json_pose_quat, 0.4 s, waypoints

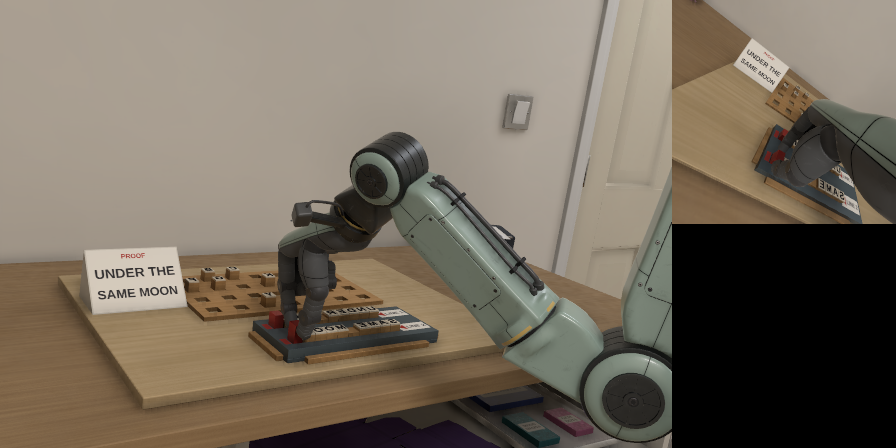R 498 183 63, 2 1 -100, 99 -15 2, 6, tips 19 37 148, 21 70 150, 8 54 76, -13 52 67. Camera -211 729 398, 75 -62 -22, -61 -78 12
{"arm": {"position": [0.498, 0.183, 0.063], "rotation": [0.002, 0.758, 0.652, 0.013], "gripper": 0.006, "thumb": [0.019, 0.037, 0.148], "index": [0.021, 0.070, 0.150], "middle": [0.008, 0.054, 0.076], "ring": [-0.013, 0.052, 0.067]}}

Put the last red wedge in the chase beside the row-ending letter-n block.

{"arm": {"position": [0.498, 0.184, 0.060], "gripper": 0.009, "thumb": [0.019, 0.034, 0.148], "index": [0.021, 0.073, 0.150]}}
